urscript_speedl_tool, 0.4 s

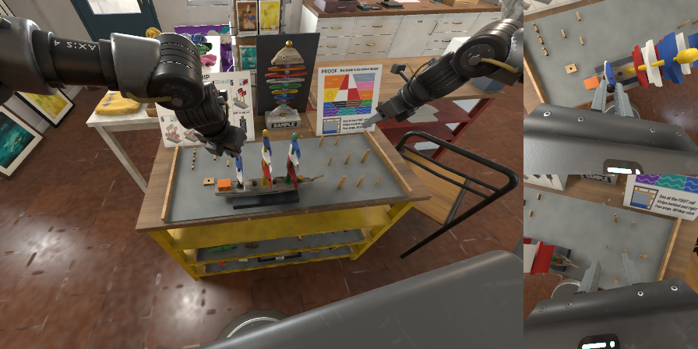R 347 392 551, -29 87 41, 82 0 57, 38. L -82 401 421, 16 91 37, 92 0 -39, 15. Base. Camera 1456, 0 76 64, 100 0 0

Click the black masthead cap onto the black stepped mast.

speedl(in_tool([0.000, 0.000, 0.000, 0.00, 0.00, 0.00]), a=5) # right
rq_move(167) # right
speedl(in_tool([-0.001, 0.002, 0.005, 0.00, 0.00, 0.00]), a=5) # left
rq_move(255) # left
set_base([0.000, 0.000, 0.000])
